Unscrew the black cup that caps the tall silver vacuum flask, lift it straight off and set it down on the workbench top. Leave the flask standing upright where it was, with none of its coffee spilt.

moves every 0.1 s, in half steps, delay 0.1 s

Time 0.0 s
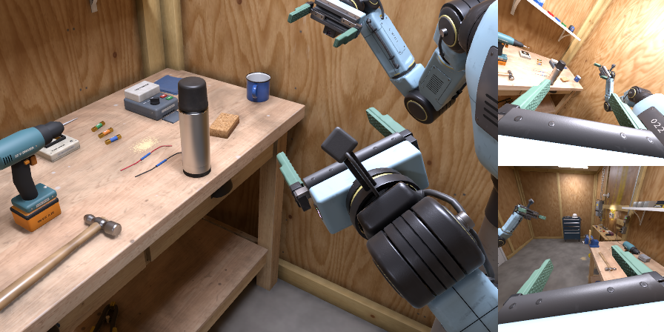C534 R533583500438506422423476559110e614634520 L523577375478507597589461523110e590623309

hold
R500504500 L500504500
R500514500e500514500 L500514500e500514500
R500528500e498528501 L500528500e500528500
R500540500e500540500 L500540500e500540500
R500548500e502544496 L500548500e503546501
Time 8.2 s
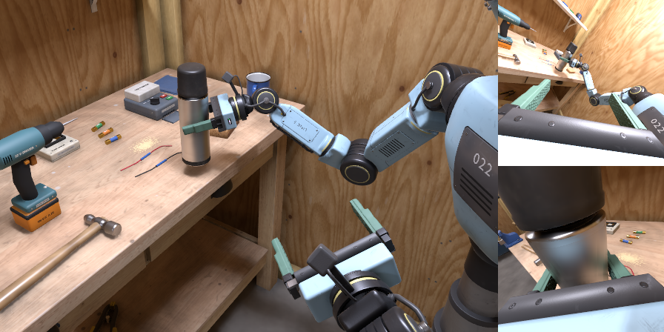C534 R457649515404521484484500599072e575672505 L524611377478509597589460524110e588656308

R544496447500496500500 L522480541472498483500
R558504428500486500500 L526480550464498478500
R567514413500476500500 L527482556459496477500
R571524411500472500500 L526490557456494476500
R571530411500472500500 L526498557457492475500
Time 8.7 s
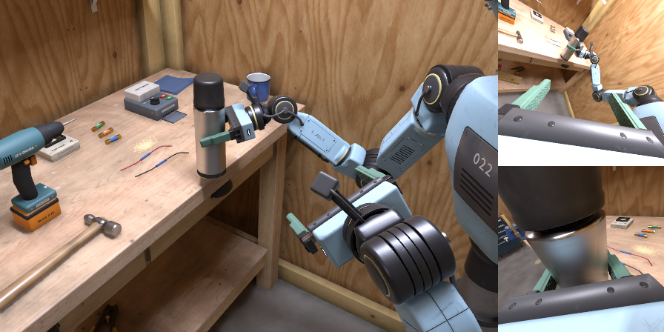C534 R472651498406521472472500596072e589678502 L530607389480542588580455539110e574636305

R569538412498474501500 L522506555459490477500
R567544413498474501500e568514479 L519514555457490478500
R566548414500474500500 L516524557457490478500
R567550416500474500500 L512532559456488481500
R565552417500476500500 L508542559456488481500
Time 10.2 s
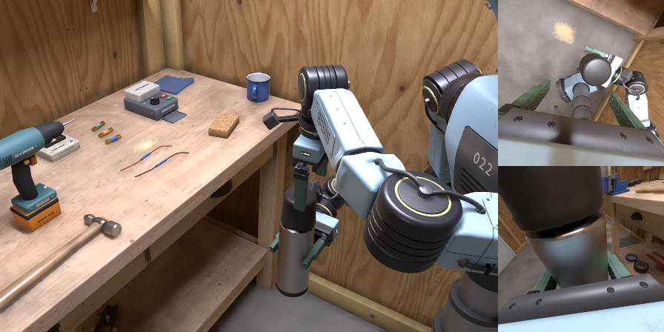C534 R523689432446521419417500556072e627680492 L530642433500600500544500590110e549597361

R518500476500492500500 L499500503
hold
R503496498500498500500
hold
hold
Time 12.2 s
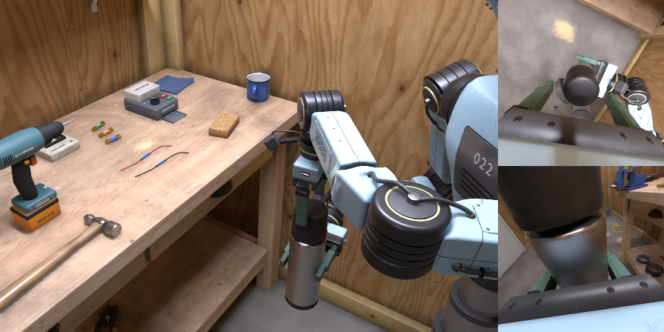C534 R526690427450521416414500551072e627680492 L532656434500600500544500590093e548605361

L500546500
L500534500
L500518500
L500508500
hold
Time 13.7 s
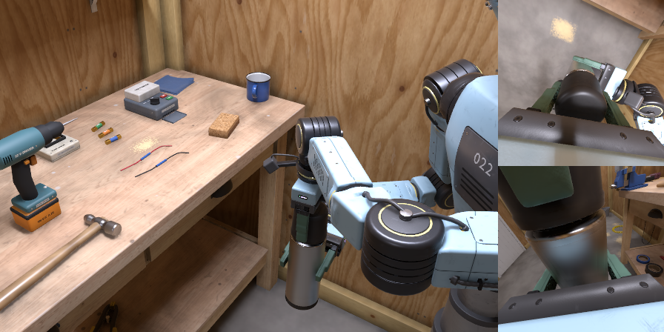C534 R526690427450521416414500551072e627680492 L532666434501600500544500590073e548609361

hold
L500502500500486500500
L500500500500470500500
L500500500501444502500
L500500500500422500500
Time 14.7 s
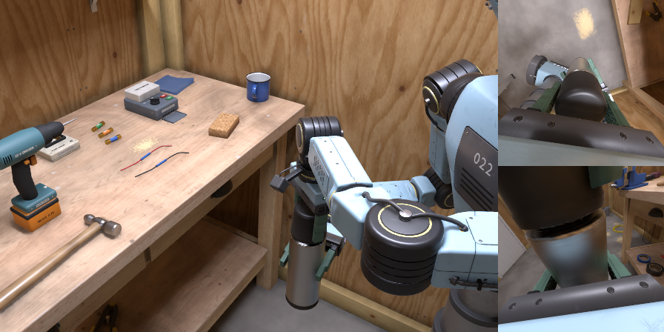C534 R527690427451521416414501551072e627679492 L532666434499600499447500585073e548610361

L503500501502398499500
L501500502502414499500
R502496499 L501502502501436497500
L501502502503464498500
hold
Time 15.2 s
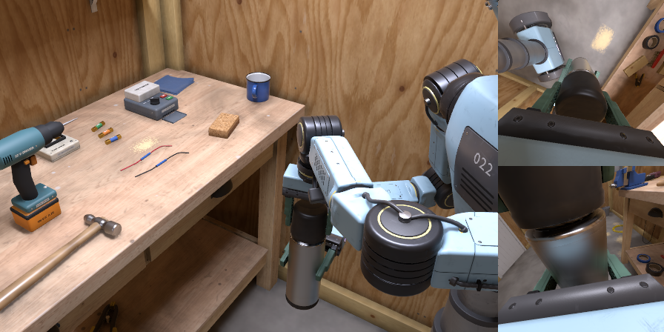C534 R527690428451521416414501551072e627679492 L532666434499600499403500525073e548611361

L501500502503498498500
hold
L501500502502500499513
hold
hold
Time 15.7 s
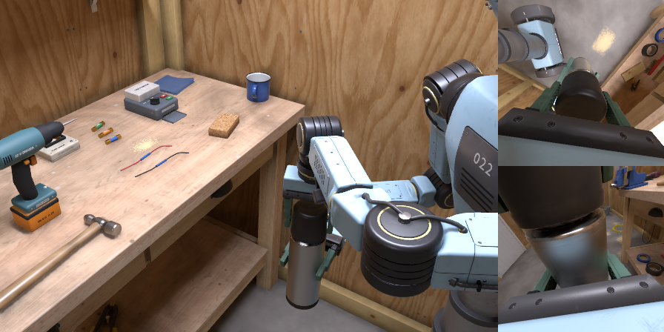C534 R527690427450521416414500551072e627679492 L532666434499600499403500523086e548611361

L500500500
L501500502502506499500
L501500502502542499500
L500500500500580500500
L499500498500600500500
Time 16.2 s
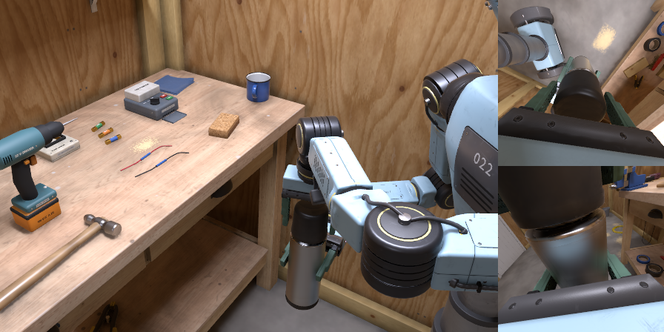C534 R527690427450521416414500551072e627679492 L532666435500600500410500543086e548611361

L500500500500608500500
L500500500500610500500
L502498499500610500500
L502498499502610499500
L500500500502610499500
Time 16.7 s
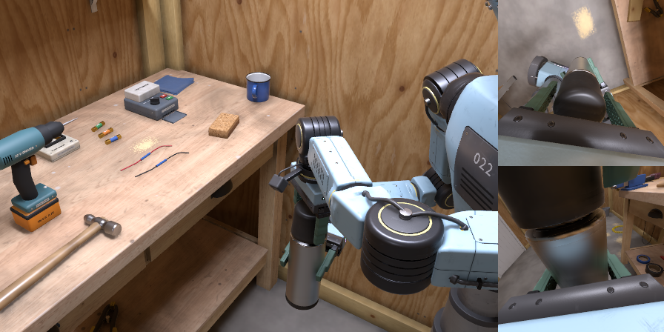C534 R527690427450521416414500551072e627679492 L532666434500600499488501599086e548609361

L500500500501610502500
L501500502501612502500
L500500500500610500500
L500500500500610500500
L500500500502610499500
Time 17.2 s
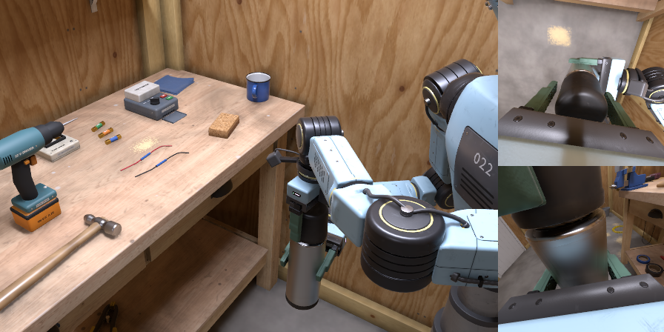C534 R527690427451521416414500551072e627679492 L532666434500600500579500561086e548608362

L502500499502610499500
L502498499500610500500
L500498500500610500500
L500500500500610500500
L500500500502610499500
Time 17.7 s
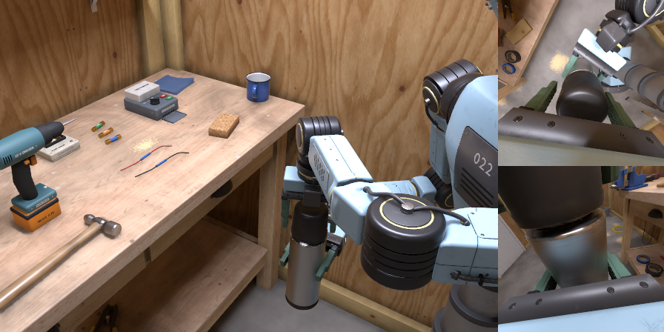C534 R527690427451521416414500551072e627679492 L532666434500600500593500464086e548607362

L500500500502612499500
L500500500501610502500
L500500500501610502500
L502498499500610500500
L502500499500610500500
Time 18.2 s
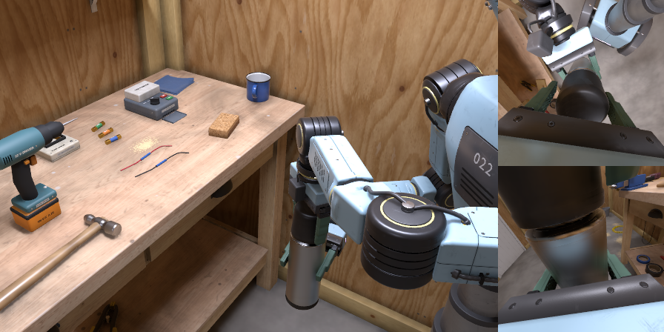C534 R527690427451521416414500551072e627679492 L532666434500600500516500401086e548607361

L501500502500608500500
L501500502500590500500
L500500500500568500460
L500500500500538500460
L500500500500512500460
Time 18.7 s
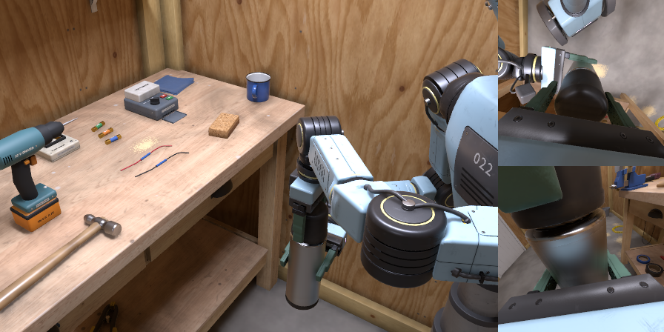C534 R527690427451521416414500551072e627679492 L532666435500600500440500420073e548606361

L502500499500502500490
L502500499500496500490
L502498499500474500490e499508503
L500498500500446500500
L500500500500418500500
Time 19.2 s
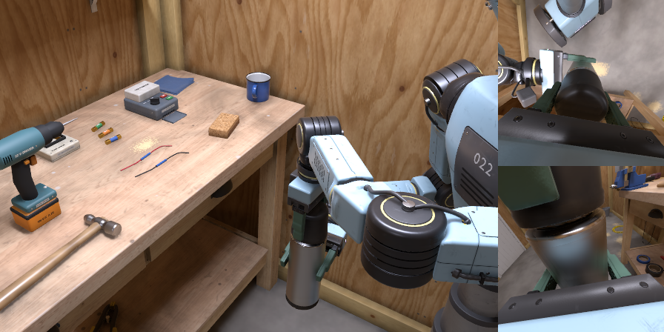C534 R527690427451521416414500550072e627680492 L532666434500600500449500414072e548607361

L502500499500398500500
L503498501500388500500
L503498501499388498500
L501498502501388497500
L501500502502388499500
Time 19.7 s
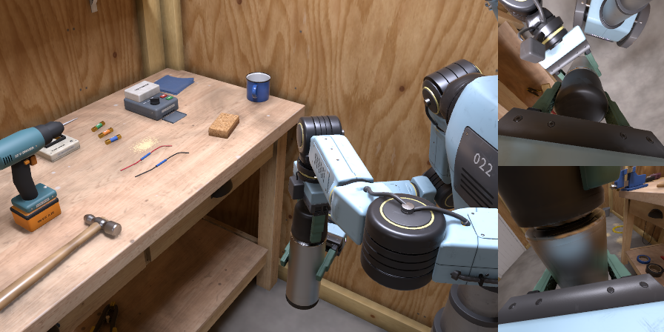C534 R527690428451521415414501551072e627680492 L532666434500600499541499409072e548607362

L501500502502386499500
L501498502502386499500
L502498503503388501500
L502498503503388501500
L501498504503386501500
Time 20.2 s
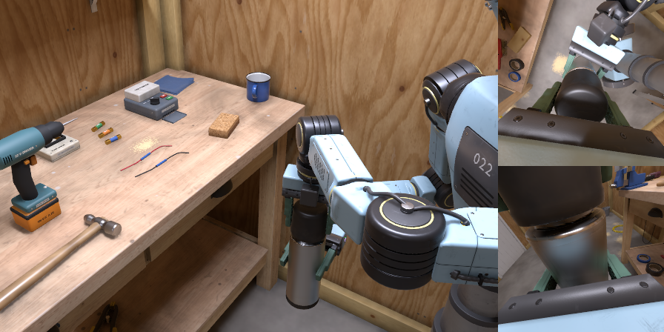C534 R527690428451521416414501551072e627680492 L532665434500600498600500491072e548607362

L499498503503386501500
L499500503503386501500
L499500503503386501500e501514497
L497498502504386502500
L497498502504394502500
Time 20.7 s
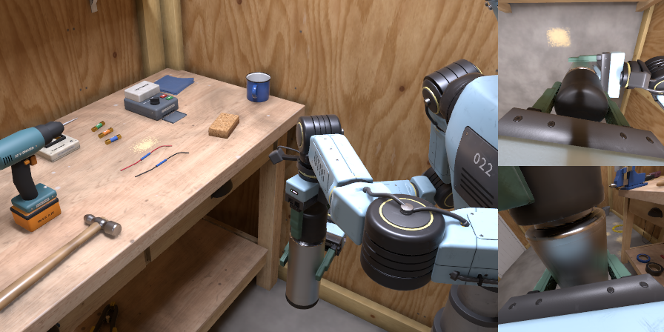C534 R526690428451521416414501551072e626679492 L532665434501600498557501582072e548609362

L497500502503434501500
hold
L497498502502496503500
hold
hold
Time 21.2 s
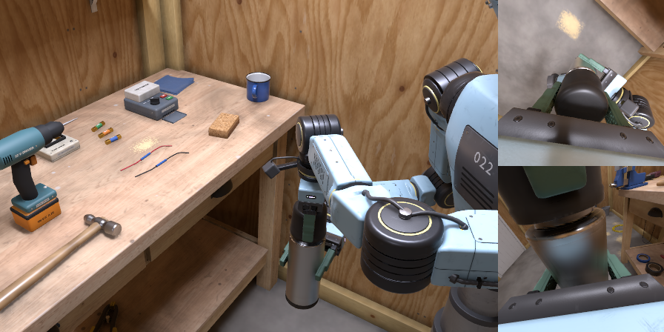C534 R526690428451521416414500551072e626679492 L532665434501600498521501598072e548609362

L496500501504454502500
L496500501502406503500
L496498501501388502500
L496498501501388502500
L496498501499386503500
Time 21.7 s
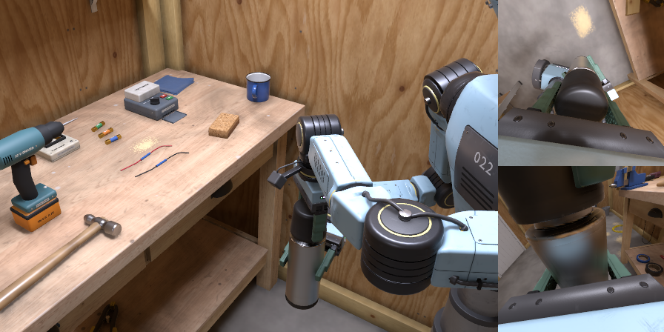C534 R526690428451522416414500551072e626679492 L532665434501600499457501590072e548610362

L497498499499390503500
L497500499499406503500
L497500499499430503500
L497498499500462500500
L499494498500486500500
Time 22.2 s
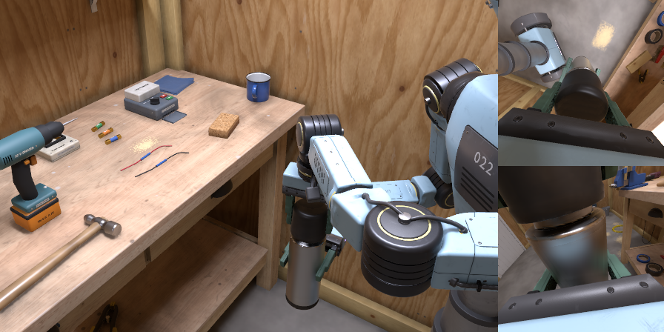C534 R526690427451521416414501551072e627679492 L532665435500600500405500530072e549611362

L499488498
L499484498
L499488498
hold
hold
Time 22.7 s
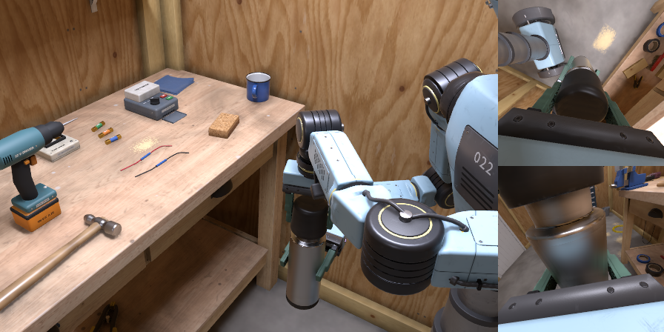C534 R527690427451521416414500551072e627679492 L532662434501600500404501527072e548610361

hold
L500508500
L500516500500500500526
L500514500
hold
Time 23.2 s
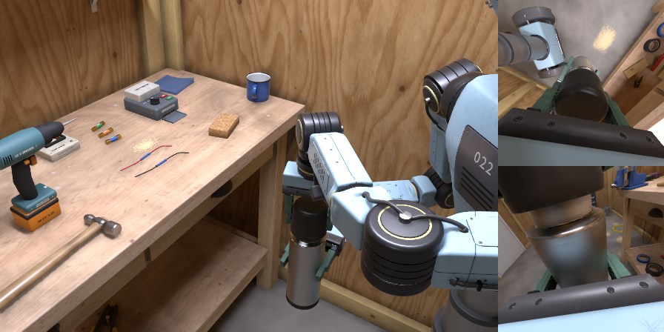C534 R527690427451521416414500551072e627679492 L532664434501600500404501527087e549611361

hold
L503498501
L502486499
L500466500
L500438500
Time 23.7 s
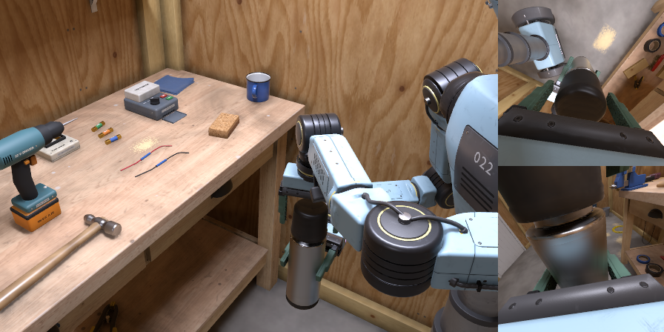C534 R527690427451521416414500551072e627679492 L532663434501600500404501527098e548609361

R499496503 L501418502502502503503
R494496509500504500500 L502424499508508512500
R484494520500508500500 L505440497515512519504
R470488539500514500500e496506501 L514452488518516524500
R456480557500518500500e491508504 L523458480518518527504
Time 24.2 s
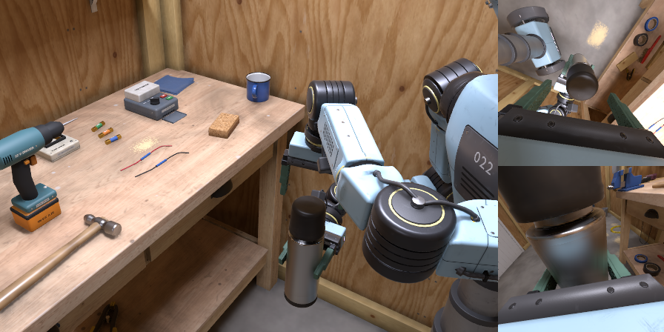C534 R524689430447521418416500554072e626679492 L532645434491599508406488533105e548600354

R444468572500524500500e483506507 L531464475518516527500
R437458582500526500500e476502511 L536468471515514523500
R433452584501528502500 L531478475509510518500
R433446584501528502500 L521488484505506511500
R434442586502526499500 L510496493
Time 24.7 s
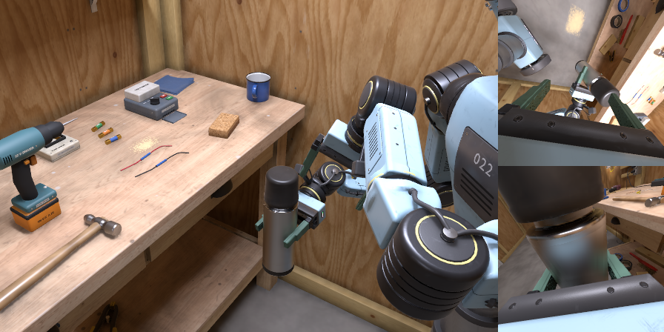C534 R508680451430521432430500572072e620681495 L540637427472593523416464542109e550598341

R435442583502524499500
R437442582500524500500 L502500499
R437442582500526500500
R435442583501526502500e438500507
R435444583501524502500e433498508
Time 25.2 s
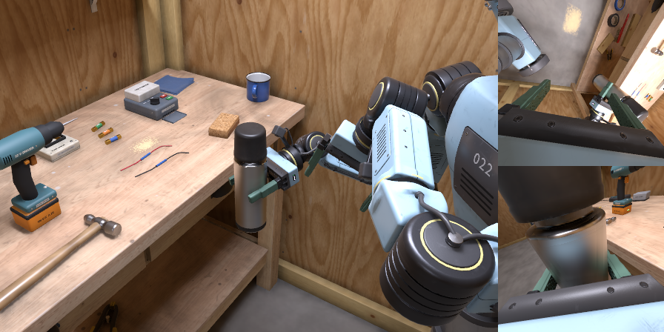C534 R490664474416522450449500586072e604681499 L541636427471593523417464542109e550598340

R434446586500524500500
R433450587500526500500
R433456587501526502500
R432462590501526502500
R430474591502526499500
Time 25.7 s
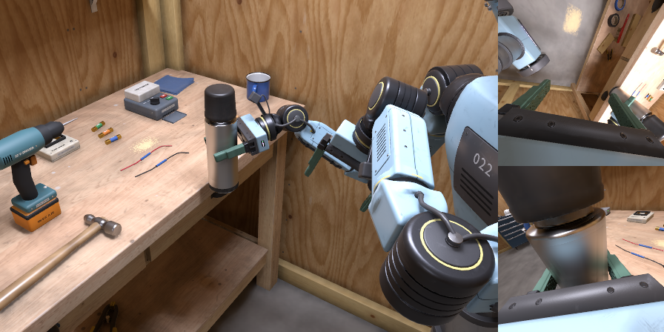C534 R472652497407521470470500595072e586677503 L541636427471593523417464542109e550598340

R433488587502524499500
R446510571501516502500
R462532551
R480538528
R492532510
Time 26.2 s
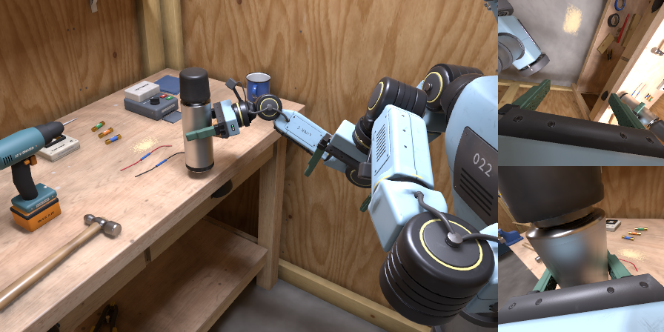C534 R457654516403520484484500599072e577673506 L541636427471593523417464542109e550598340

R498520501
R502510499
hold
hold
R500508500
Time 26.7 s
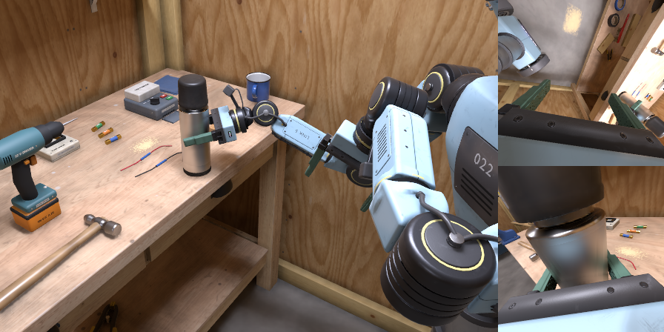C534 R457657517403520484484500599072e577673506 L541636427471593523417464542109e550598340

hold
R500498500500500500500
hold
hold
hold
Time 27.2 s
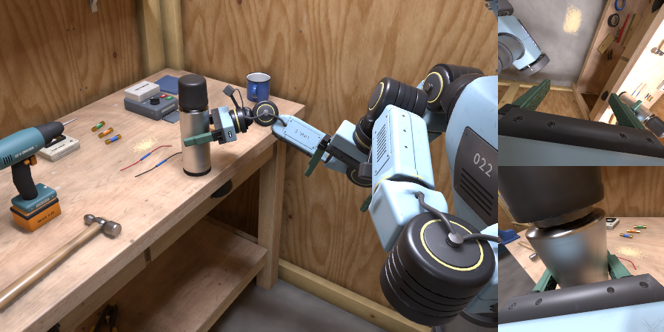C534 R457657517403520484484499599072e577673506 L541636427471593523417464542109e550598340

hold
hold
hold
hold
R500498500500500500538
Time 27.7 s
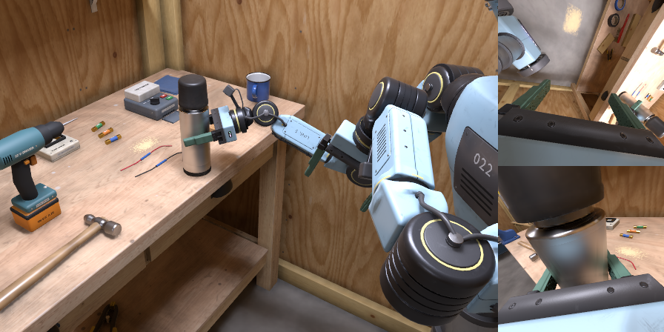C534 R457657517403520484484499599072e577673506 L541636427471593523417464542109e550598340

R500500500
hold
hold
hold
hold
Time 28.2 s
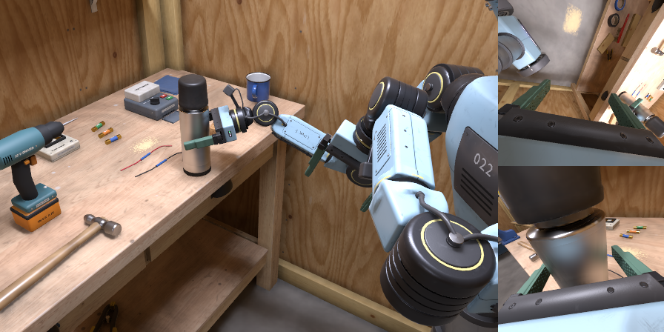C534 R457657517403519484484499599110e577673506 L541636427471593523417464542109e550598340

hold
R508496502499500498500
R518488505499500496500
R532468508500498493500
R543442510504498488500
R544426512508494476500
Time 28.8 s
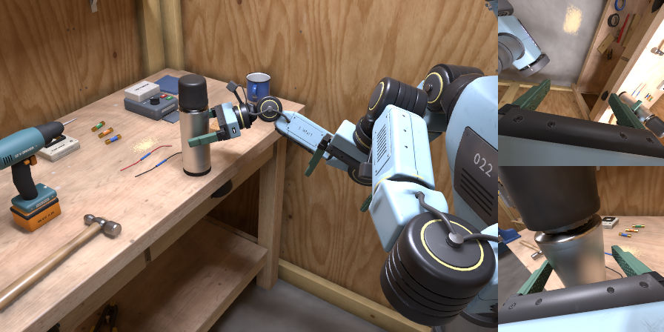C534 R462652518404524484483500599110e580672510 L541636427471593523417464542109e550598340

R538424511512490463500
R530422509514488455500
R523422509514488452500e438392577
R516420506513488451500e429376563
R509418503513486451500e431362552
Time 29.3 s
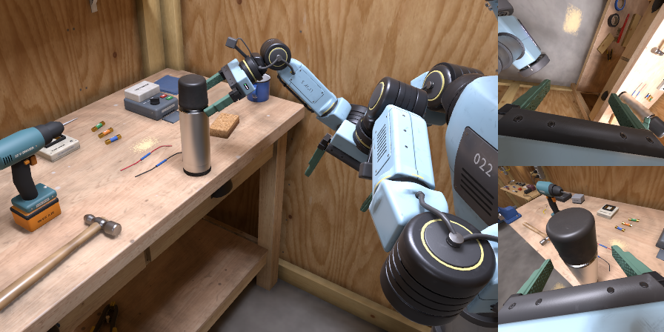C534 R470631520421558480473497596110e566647530 L541636427471593523417464542109e550598340

R505424504512486456500e444360539
R501436504509488463500e446384512
R498450501507492471500e449422488
R496464498504494481500e460448483
R496478498502496489500e479468490
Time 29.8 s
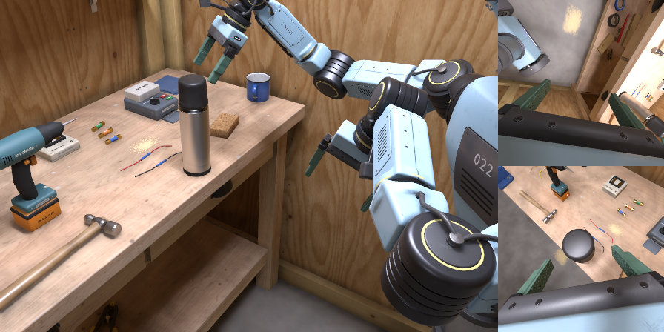C534 R471614521448583480464500593110e552620532 L541636427471593523417464542109e550598340

hold
hold
hold
hold
R495510496500500500497e508502505
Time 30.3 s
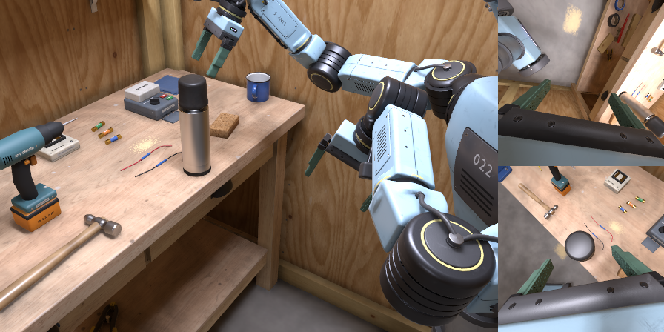C534 R471613521451585480463500593110e551618532 L541636427471593523417464542109e550598340

R491524494500500500491e511500510
R483538492e508508505
R476548489500500500496e503516498
R472550487
R473546489500500500496
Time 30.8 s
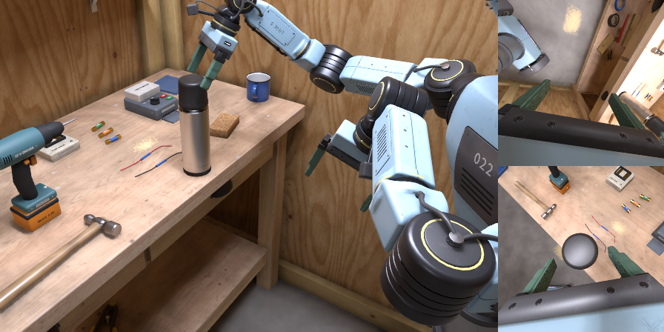C534 R466623519451585480463500593097e552620532 L541636427471593523417464542109e550598340

R476542489
R480536492
R485526495
R491516497
hold
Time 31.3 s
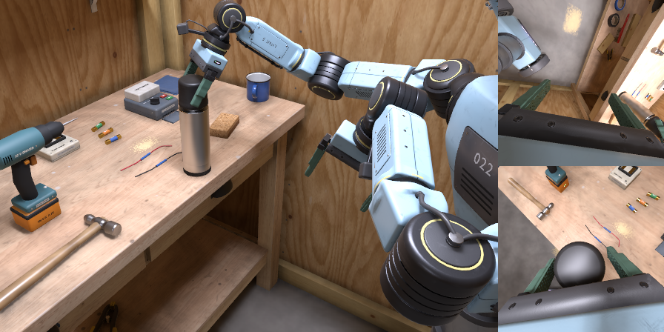C534 R461631517451585480463500593093e551624530 L541636427471593523417464542109e550598340

R499502498
R500500500500500500460
R500500500500500500460
R500500500500500500460
R500500500500500500460
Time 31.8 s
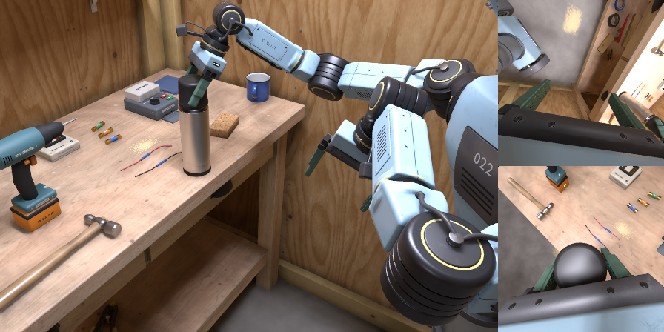C534 R461632516451585480463500593072e551624530 L541636427471593523417464542109e550598340

R500498500500500500490
R500490500500500500490
R500478500500500500490
R500454500
R502434499499500503500
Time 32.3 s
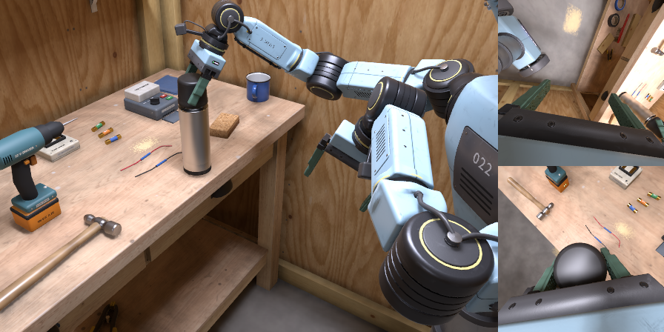C534 R460628517452585480463501593072e549622529 L541636427471593523417464542109e550598340

R503422501
R500434500
R497452499
R499468498
R500482500
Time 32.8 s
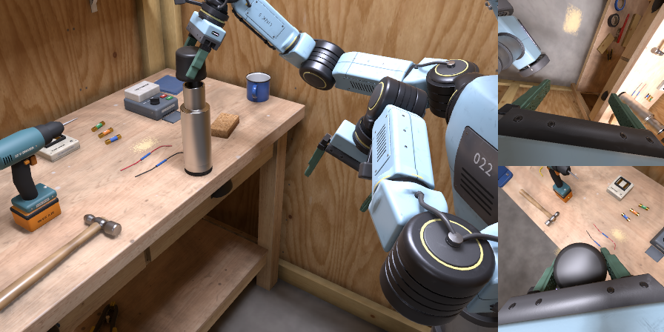C534 R460612516451585480462501593072e545613526 L541636427471593523417464542109e550598340

hold
hold
R500500500
R499498498
R491496489500504500500
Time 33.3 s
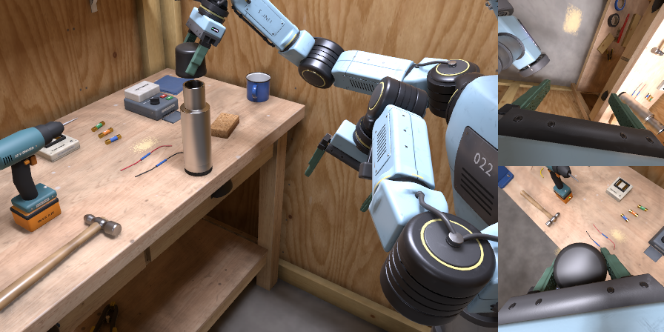C534 R460611516451585480463500593072e544613526 L541636427471593523417464542109e550598340

R479496475502510499500
R458496454502518499500
R442498437502526499500
R436514432502532499500e451494432
R437532433502536499500
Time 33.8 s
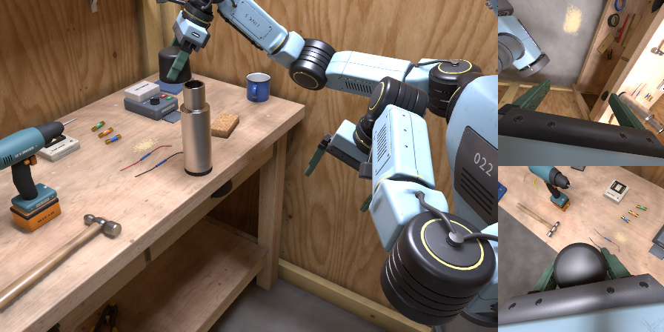C534 R449612504450586490481500598072e535610514 L541636427471593523417464542109e550598340

R446554442502536499500
R455570453501534502500
R465590465501532502500
R474600474499530503500
R481602482499526503500
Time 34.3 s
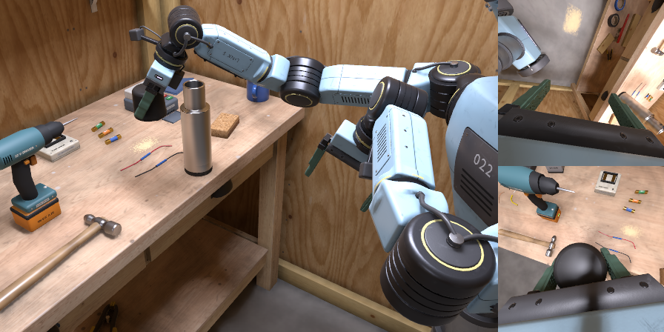C534 R437632492449586507512500599072e530618503 L541636427471593523417464542109e550598340

R488604486501522504500
R492606491501516502500
R495606492500508500500
R496606493
R498606497
